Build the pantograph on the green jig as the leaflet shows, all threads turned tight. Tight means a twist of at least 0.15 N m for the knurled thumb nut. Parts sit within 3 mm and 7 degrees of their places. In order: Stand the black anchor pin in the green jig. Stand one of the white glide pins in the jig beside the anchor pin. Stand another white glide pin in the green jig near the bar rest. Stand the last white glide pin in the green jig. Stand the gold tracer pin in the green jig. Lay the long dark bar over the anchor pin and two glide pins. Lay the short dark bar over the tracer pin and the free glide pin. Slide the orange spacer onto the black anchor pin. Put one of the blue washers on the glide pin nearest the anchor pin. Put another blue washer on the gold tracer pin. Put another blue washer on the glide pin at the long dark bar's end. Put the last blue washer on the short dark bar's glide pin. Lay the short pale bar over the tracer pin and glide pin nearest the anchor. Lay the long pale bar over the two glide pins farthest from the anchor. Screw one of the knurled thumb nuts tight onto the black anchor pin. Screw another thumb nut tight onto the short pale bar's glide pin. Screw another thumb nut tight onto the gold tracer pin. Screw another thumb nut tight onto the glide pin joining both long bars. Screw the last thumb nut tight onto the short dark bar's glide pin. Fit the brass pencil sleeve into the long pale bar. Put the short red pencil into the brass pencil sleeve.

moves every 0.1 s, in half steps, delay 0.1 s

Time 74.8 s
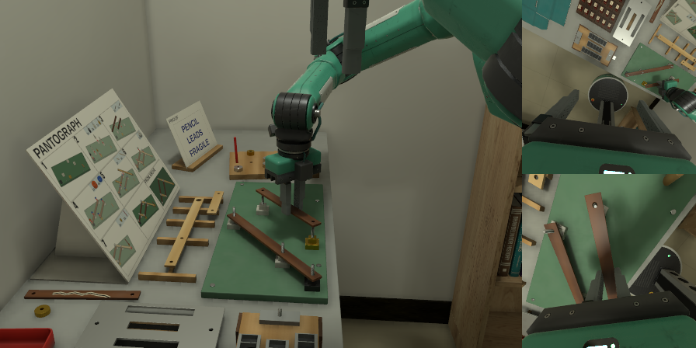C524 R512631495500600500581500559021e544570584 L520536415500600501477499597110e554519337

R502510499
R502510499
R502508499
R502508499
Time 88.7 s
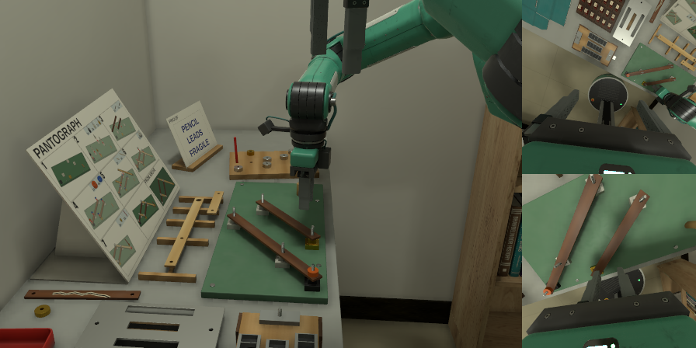C524 R519624494500600499524501597031e543568585 L520536415500600501477499597110e554519337

R499498610503500501500
R499496610
R501496609
R501496609
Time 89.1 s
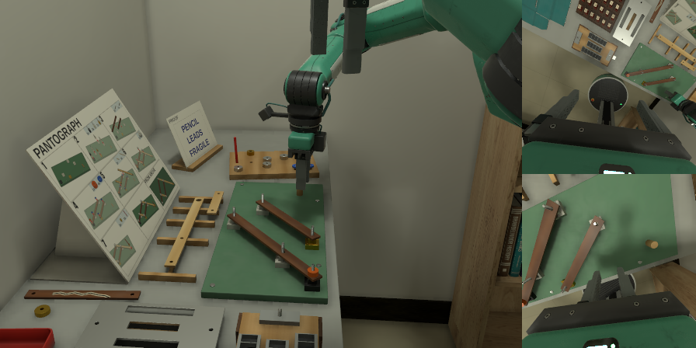C524 R519624520500600500524500597031e560549605 L520536415500600501477499597110e554519337

R502498611500498500500
R499496610
R499496610
R499496610
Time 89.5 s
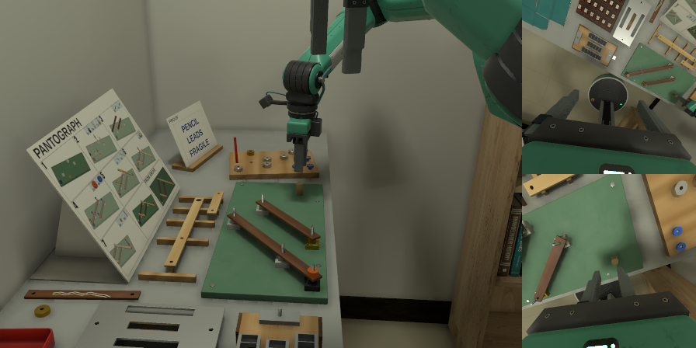C524 R518625541500600500523500597031e570536612 L520536415500600501477499597110e554519337

R501498609
R501498608
R502500607
R502506594
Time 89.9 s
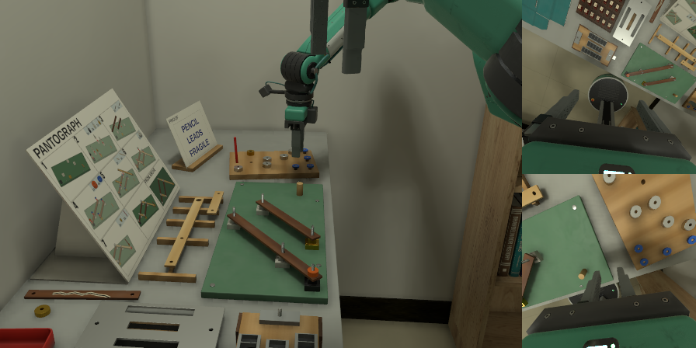C524 R517625567500600499523501597031e581519616 L520536415500600501477499597110e554519337

R501514578503500501500
R502520548
R503524520
R501518504
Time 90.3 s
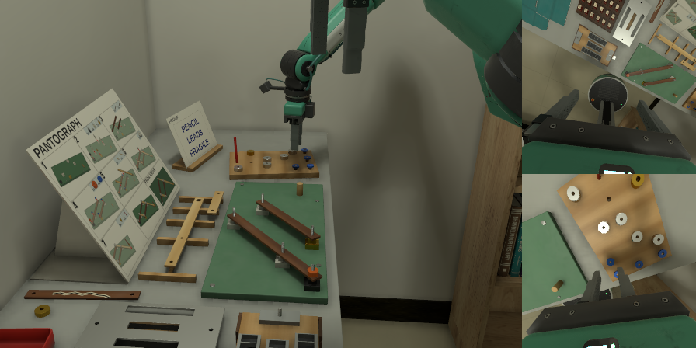C524 R517628580500600500523500597031e583516616 L520536415500600501477499597110e554519337

R502508499
hold
hold
hold
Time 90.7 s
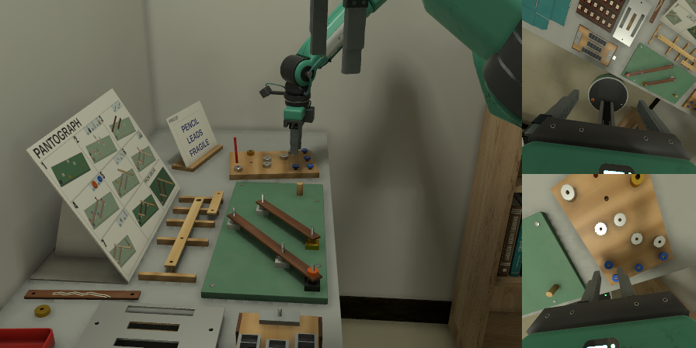C524 R517631581500600500523500597031e582517616 L520536415500600501477499597110e554519337

hold
R502506499
R503522497
R505534496
R503538497
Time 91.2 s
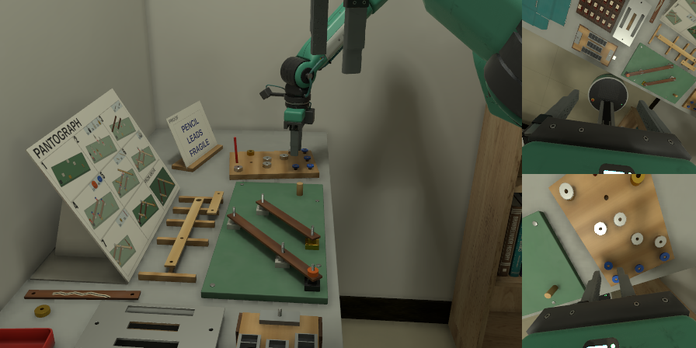C524 R517634580500600500523500597031e580520616 L520536415500600501477499597110e554519337

R502534499
R504528499
R502518499
R502508499
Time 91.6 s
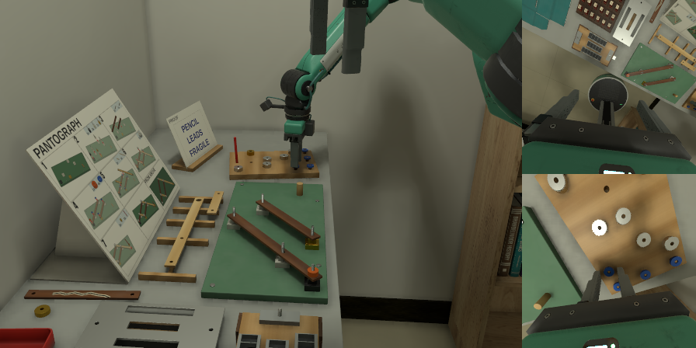C524 R517641580500600500523500597031e578524616 L520536415500600501477499597110e554519337

hold
hold
R502498499
hold
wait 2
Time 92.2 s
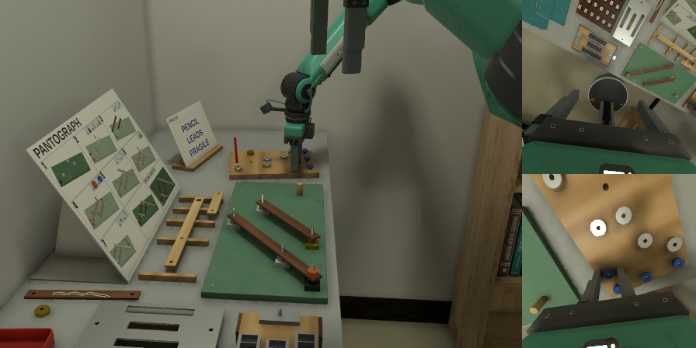C524 R517642581500600500523500597031e578524615 L520536415500600501477499597110e554519337

R501498497500500500469
hold
hold
hold
R502488499
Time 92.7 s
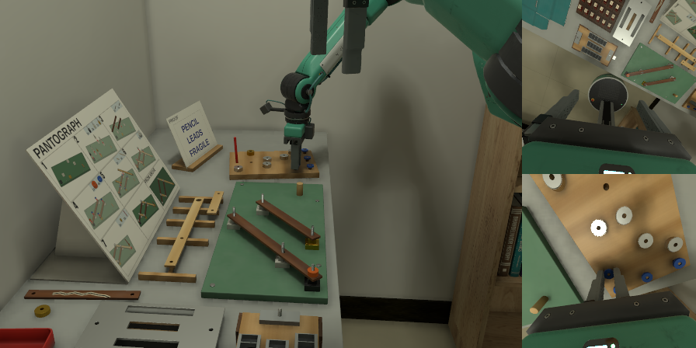C524 R517642580500600500523500597018e578524615 L520536415500600501477499597110e554519337

R502468499
R502446487
R499432465
R498436437
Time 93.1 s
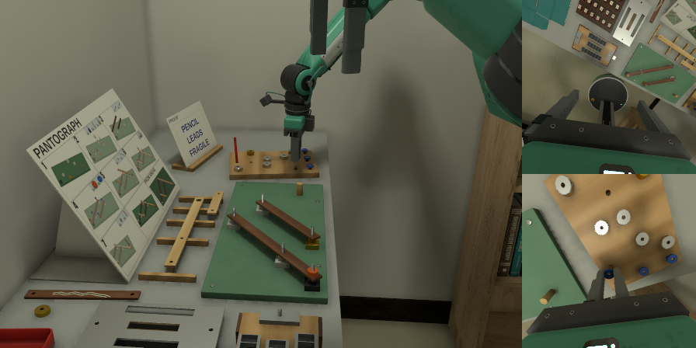C524 R517635579500600500523500597018e580521616 L520536415500600500477499597110e554519337

R492454414
R491474398
R490488389
R490492389
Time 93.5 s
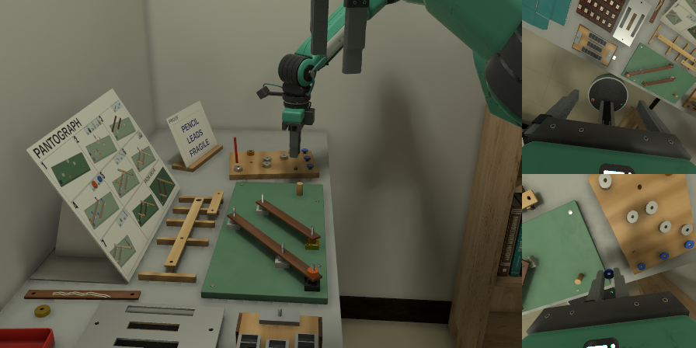C524 R515626558500600501523500597018e576527615 L520536415500600501477499597110e554519337

R492494391
R492494389
R492496389498500501500
R492496389
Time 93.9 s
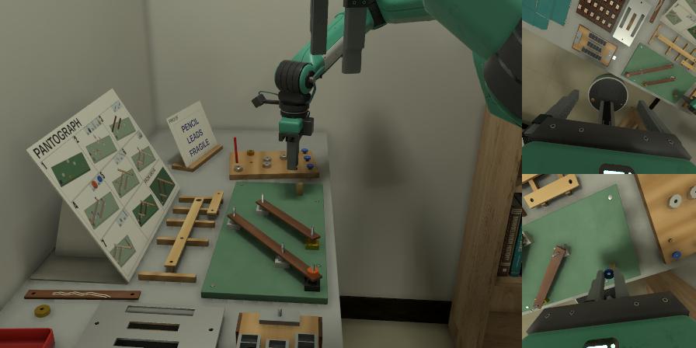C524 R513625538500600500523500597018e568539611 L520536415500600500477499597110e554519337

R492496389
R492494389
R492494389
R491496391
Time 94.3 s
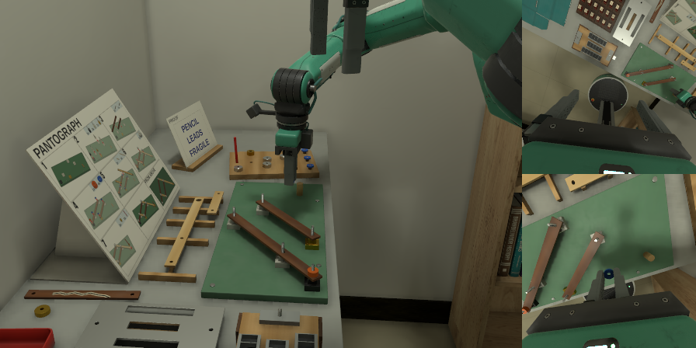C524 R511624512500600500523500597018e552560596 L520536415500600500477499597110e554519337

R491496391
R492494389
R492494391
R492496391
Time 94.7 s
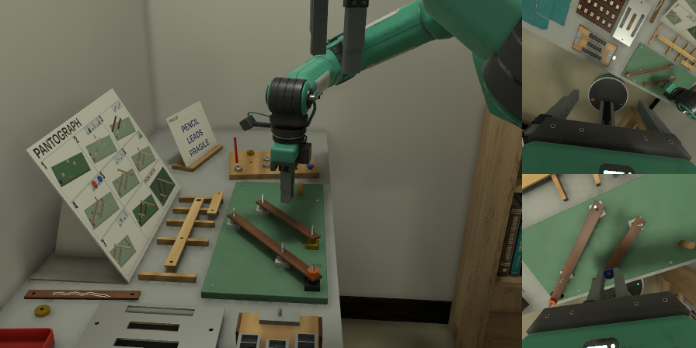C524 R509623489500600500523500597018e540572578 L520536415500600500477499597110e554519337

R491496391
R493502399
R494508413
R496516438
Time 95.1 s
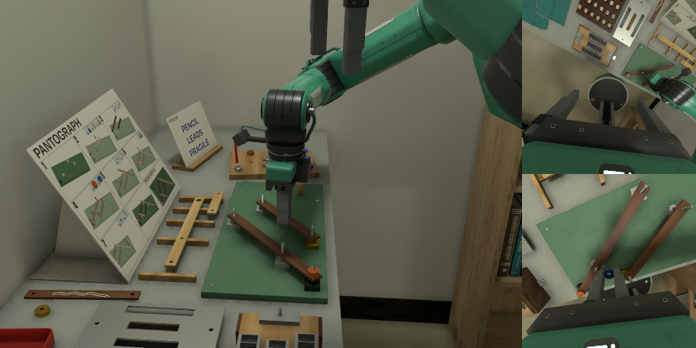C524 R508623471500600501523500597018e532578563 L520536415500600501477499597110e554519337

R499522466
R501522489
R502514499
R503504501
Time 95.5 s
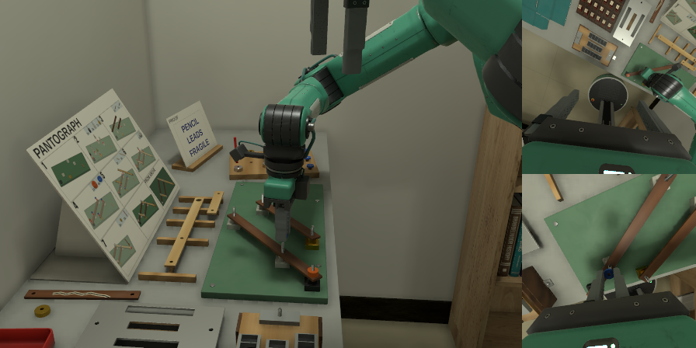C524 R507628464500600500523500597018e530581555 L520536415500600501477499597110e554519337

hold
R502500499
hold
hold
hold
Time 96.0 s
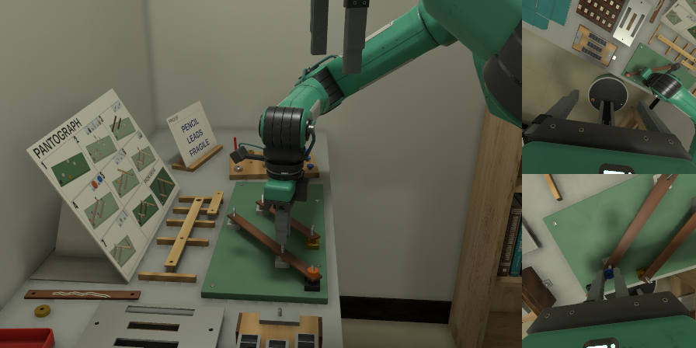C524 R507628464499600500523500597018e530581555 L520536415500600501477499597110e554519337

R503498501
R503502503500502500500
R503506503
R503510501
R502510499
R502510499
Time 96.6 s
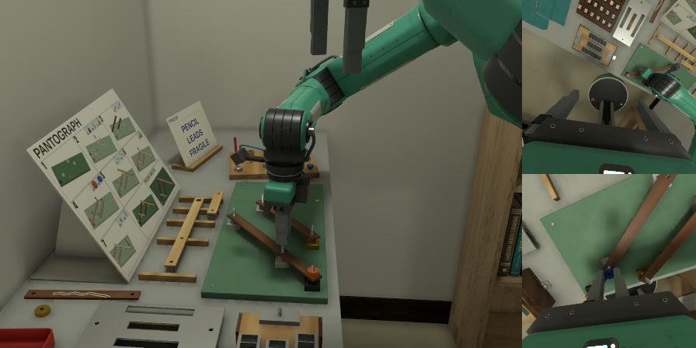C524 R507630465500600500523500597018e531581555 L520536415500600501477499597110e554519337

R503508501
R503510501
R503510501
R502510499
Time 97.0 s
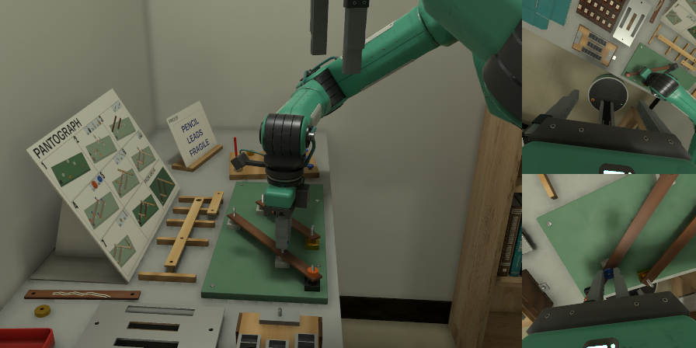C524 R507632465500600500523500597018e531582555 L520536415500600501477499597110e554519337

R502508499
R502510499
R502510499
R503510501
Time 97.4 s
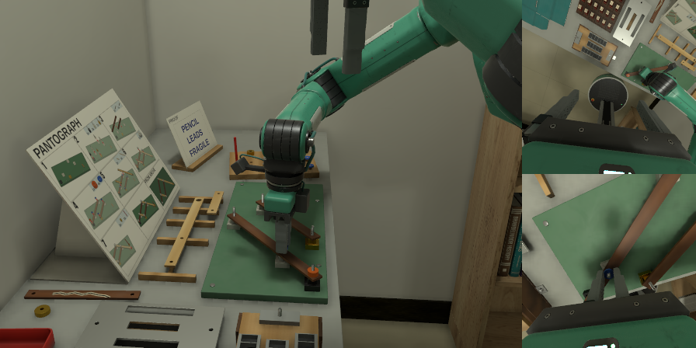C524 R507635464500600500523500597018e532583555 L520536415500600501477499597110e554519337

R503506501
hold
hold
R502498499500500500513
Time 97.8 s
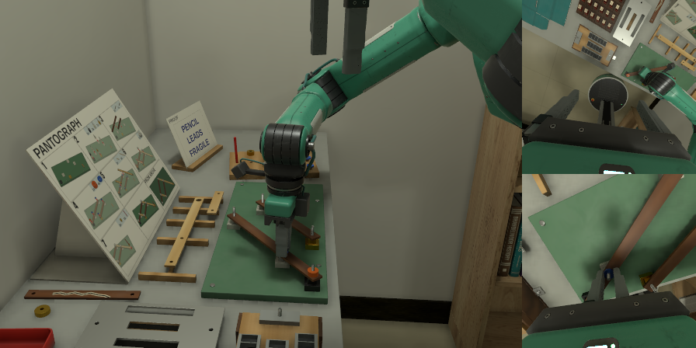C524 R507636465500600500523500597018e532583555 L520536415500600501477499597110e554519337

hold
hold
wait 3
R500496500
R501478504
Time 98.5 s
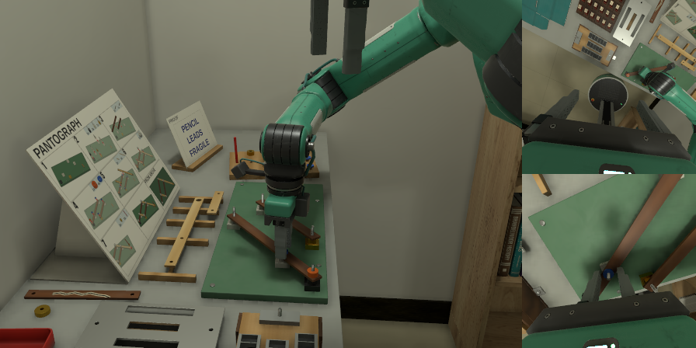C524 R507636464500600500523500597031e532583555 L520536415500600501477499597110e554519337

R504456511
R510446541500498500500
R514448573500496500500
R519462601500496500500
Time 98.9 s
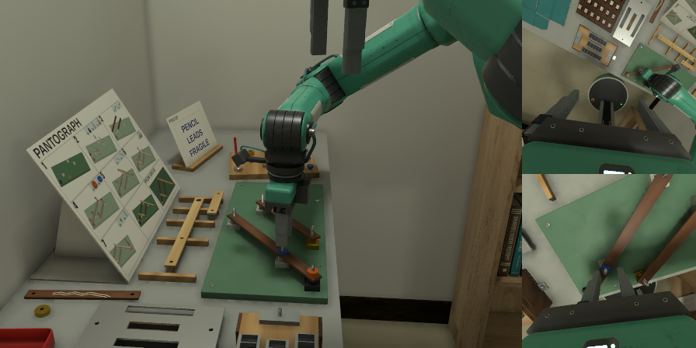C524 R508629468500600500523500597031e532580559 L520536415500600501477499597110e554519337

R523480611500496500500
R522492615499494498500
R522496615
R522496615502496499500
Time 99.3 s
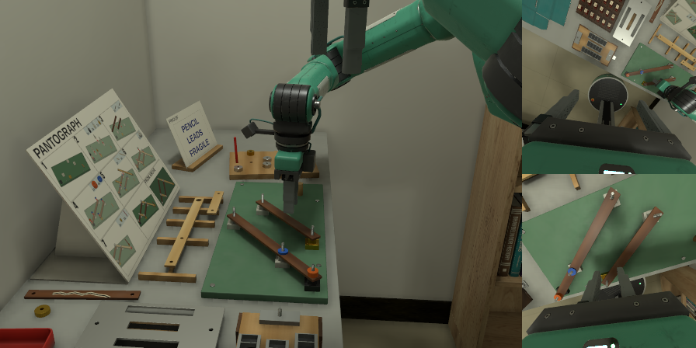C524 R511624490500600500519501598031e540571580 L520536415500600501477499597110e554519337

R523496612503494501500
R524498614500494500500
R522498615500494500500
R522498615
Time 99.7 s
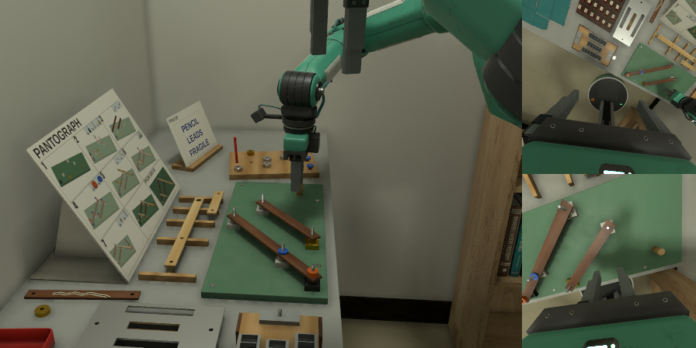C524 R516624515500600500516500599031e554556599 L520536415500600501477499597110e554519337

R524496614502496499500
R523496612502494499500
R521496613500494500500
R522496615500496500500
